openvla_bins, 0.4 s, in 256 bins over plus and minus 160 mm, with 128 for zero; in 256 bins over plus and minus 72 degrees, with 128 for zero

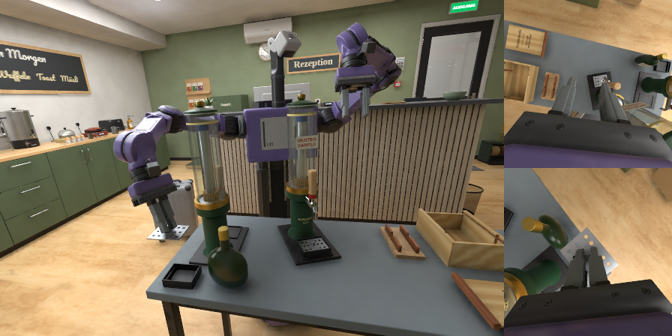R -208 142 561, 38 92 0, -65 26 -72, 11. L 281 -151 619, -2 99 -14, -98 0 20, 40. Base. Camera 498, -7 -95 -29

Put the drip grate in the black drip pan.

126 141 140 128 128 128 1 128 128 128 128 128 128 108 128 128 128
